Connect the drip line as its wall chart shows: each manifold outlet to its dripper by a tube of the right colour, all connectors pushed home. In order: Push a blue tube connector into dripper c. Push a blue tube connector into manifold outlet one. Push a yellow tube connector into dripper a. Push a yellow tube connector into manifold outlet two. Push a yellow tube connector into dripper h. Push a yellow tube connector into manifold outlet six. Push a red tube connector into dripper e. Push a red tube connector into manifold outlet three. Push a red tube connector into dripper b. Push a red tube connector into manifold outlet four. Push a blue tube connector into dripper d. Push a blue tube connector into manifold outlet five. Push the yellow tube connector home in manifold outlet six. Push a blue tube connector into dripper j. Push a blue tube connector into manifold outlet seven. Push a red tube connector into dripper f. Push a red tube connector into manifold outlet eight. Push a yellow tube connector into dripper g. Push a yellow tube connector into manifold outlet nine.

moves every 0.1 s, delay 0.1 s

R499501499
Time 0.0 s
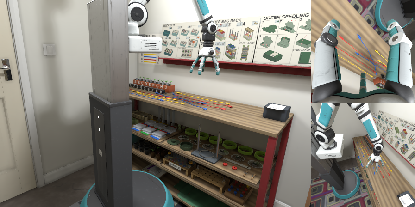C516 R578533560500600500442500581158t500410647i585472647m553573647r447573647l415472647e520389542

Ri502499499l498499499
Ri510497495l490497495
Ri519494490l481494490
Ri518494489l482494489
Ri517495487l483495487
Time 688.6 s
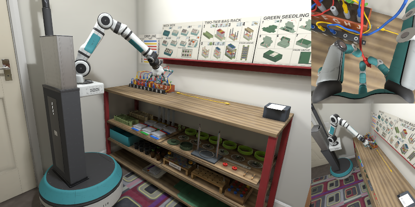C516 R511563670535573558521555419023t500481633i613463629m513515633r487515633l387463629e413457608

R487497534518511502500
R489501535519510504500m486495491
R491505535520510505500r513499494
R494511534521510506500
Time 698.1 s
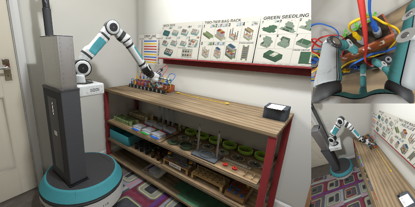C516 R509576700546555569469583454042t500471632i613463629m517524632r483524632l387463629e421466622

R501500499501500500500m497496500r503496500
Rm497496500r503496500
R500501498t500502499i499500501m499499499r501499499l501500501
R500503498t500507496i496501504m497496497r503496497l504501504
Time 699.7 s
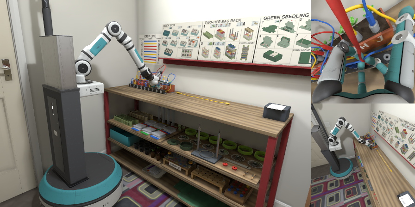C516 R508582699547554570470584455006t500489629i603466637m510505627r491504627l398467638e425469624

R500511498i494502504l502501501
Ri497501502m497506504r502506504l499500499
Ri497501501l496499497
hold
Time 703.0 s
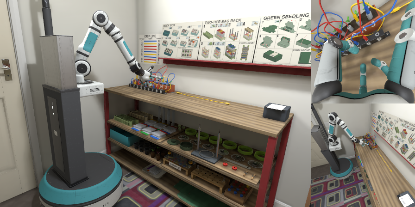C516 R488567674546556569474583451043t500471633i613463629m517524633r483524633l387463629e401452606

R513486459483487487500
R526488458480486485500m500499500
R534491457478486486500
R540494460478486486500
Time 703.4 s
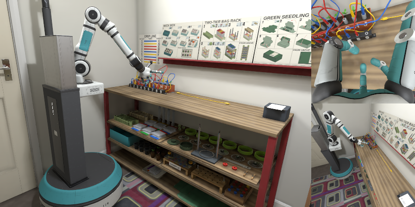C516 R494562656545565562500569428040t500472633i613463629m516523633r484523633l387463629e397450601

R544497463478485487500
R547499468478484488500
R550501473478483488500
R552505480478482489500
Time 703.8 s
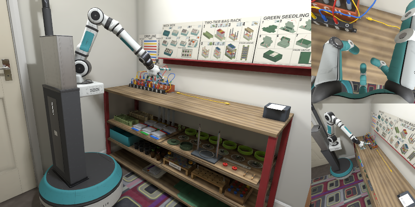C516 R513560640545575549530539413040t500472633i613463629m517523633r484523633l387463629e407454599

R553507486478481490500
R552509491479480491500
R552510496479480491500
R551511501479480492500
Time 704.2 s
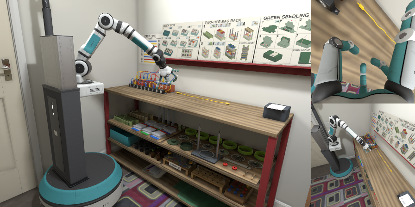C516 R536564634542583536559505419040t500472633i613463629m517523633r484523633l387463629e425464601

R549513505478480493500
R547514508477480493500
R546515510477481493500
R543516512477482493500
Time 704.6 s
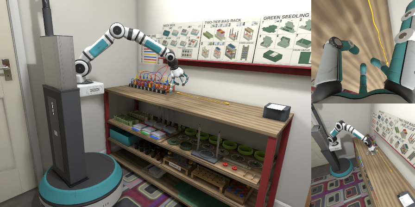C516 R557569636542589519580474445040t500472633i613463629m517523633r484523633l387463629e440480607

R540518514476483493500
R534518515476485493500
R528518515476487494500
R520514512481490495500
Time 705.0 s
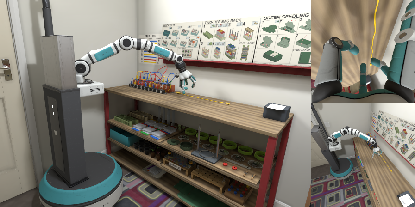C516 R574576641547588498586454480040t500472633i613463629m517523633r484523633l387463629e451500617

R512511508487493497500
R505506503493497498500
R501503501498499499500
hold
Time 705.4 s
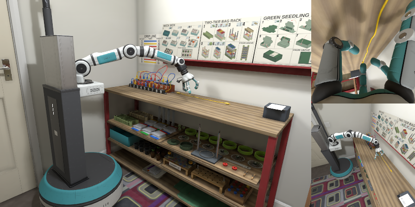C516 R578580644550585487586449496040t500472633i613463629m517523633r484523633l387463629e452506620

hold
R502505499
R503510500
R503516501
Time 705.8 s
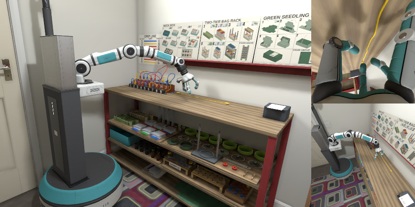C516 R578581644550585487586449496040t500472633i613463629m517523633r484523633l387463629e453508620

R503520502
R502520499
R499517495
R494511488500499500500
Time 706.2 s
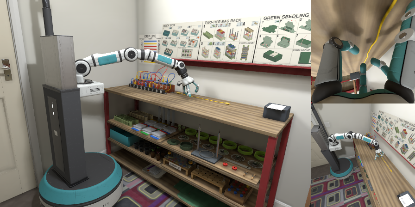C516 R579589644550586487586449496040t500472633i613463629m517523633r484523633l387463629e454512621

R490506483
R487503479500498501500
R487502476500497502500
R488502475500495503500i499500501
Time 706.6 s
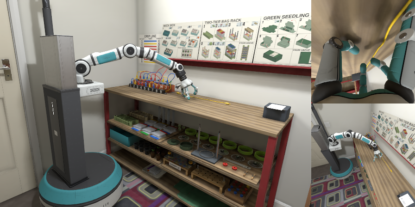C516 R574591637550586488586449498040t500472633i614463628m517523633r484523633l387463629e452501617

R488502476500494503500
R489502475499493504500i498500501
R489502474499492505500
R491502474499490505500
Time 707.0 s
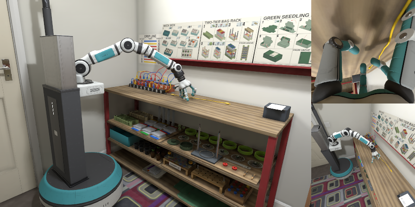C516 R569591627547588493588454506040t500472633i613464629m517523633r484523633l387463629e450494610

R492502476499488506500
R494497480499489506500
R496492485499490505500
R498486492497488503500
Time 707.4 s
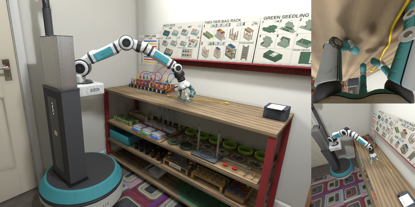C516 R565590618540592499590461521040t500472633i612463629m517523633r484523633l387463629e449492605

R498482497494485502500i501500500
R495481499492480502500
R491483499490476502500
R487485498489473503500
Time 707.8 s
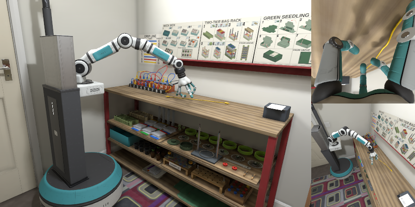C516 R563583617537593500582467548040t500472633i613463629m517523633r484523633l387463629e446487604

R484486499489471504500
R482488500490471504500
R481489501490471505500
R480490503490471505500
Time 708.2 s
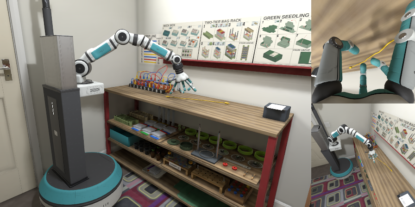C516 R555577618532595500554482582040t500472633i613463629m517523633r484523633l387463629e442481604

R480491504491471505500
R479491505492471505500
R480493507493471505500
R480494509493470505500
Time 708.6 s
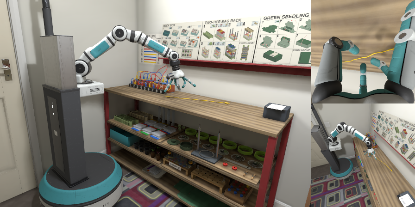C516 R546572620525597500514497599040t500472633i613463629m517523633r484523633l387463629e437475605

R481494511493470505500
R482495512494470505500
R483496513495470504500
R484497514495470504500
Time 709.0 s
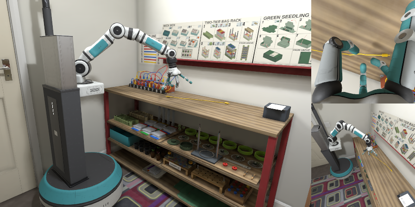C516 R538569626518598500469506595040t500472633i613463629m517523633r484523633l387463629e433472607

R485498515495470504500
R487499516496470504500
R487500516496470505500
R488501515496469505500
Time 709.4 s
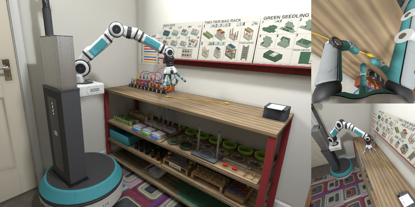C516 R532568632513599500434509574040t500472633i613463629m517523633r484523633l387463629e432471609

R490503515497469504500
R492504512498471504500
R494505510498474504500
R496505506498480503500
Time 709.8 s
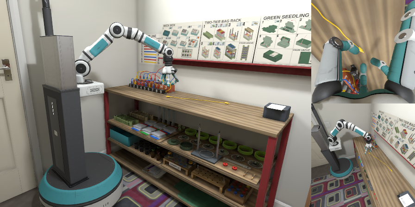C516 R527569640506600499405506532040t500472633i613463629m517523633r484523633l387463629e433472613

R498505502499487503500
R500503500
R500502499500499500500
hold
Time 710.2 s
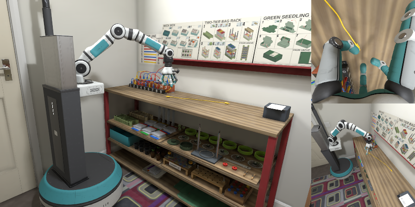C516 R526571641503600499401503516040t500472633i613463629m517523633r484523633l387463629e434474614

R500500499
hold
hold
R502506501500498501500
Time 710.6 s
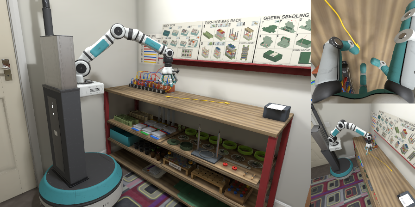C516 R526571642504600498401504516040t500472633i613463629m517523633r484523633l387463629e433473614

R504512504500497501500
R507520508501495501500
R510525511501493501500
R511528513501492502500
